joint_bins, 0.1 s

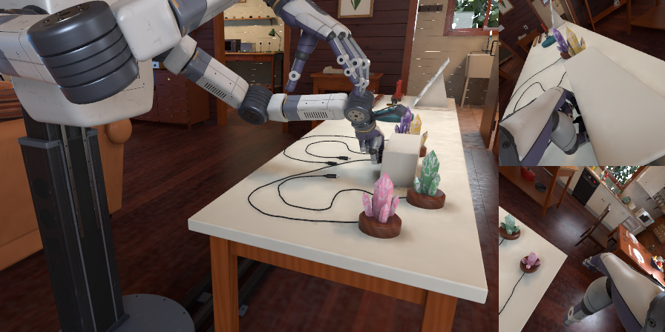R joints 86 19 -64 93 -128 99 -118, 611 -31 318, 0 0 -100, 100 0 0, 96, tips 15 -12 123, 21 106 124, 4 106 125, -13 107 122, -28 104 102. L joints 44 33 -28 64 4 -90 97, 656 477 31, 18 0 -98, -3 -100 0, 6, tips 16 -31 107, 19 -61 108, 6 -44 63, -10 -43 56, -22 -41 51. Torso joints 657. Base. Camera 773 -646 396, -42 85 -33, 90 44 -1

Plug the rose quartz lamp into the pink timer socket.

128 128 128 128 128 128 128 255 128 128 128 128 128 128 128 128 128 128 128 128 128 128 128 128 128 128 127 128 128 128 25 128 126 127 128 128 128 128 129 129 128 127 131 128 127 130 128 128 128 128
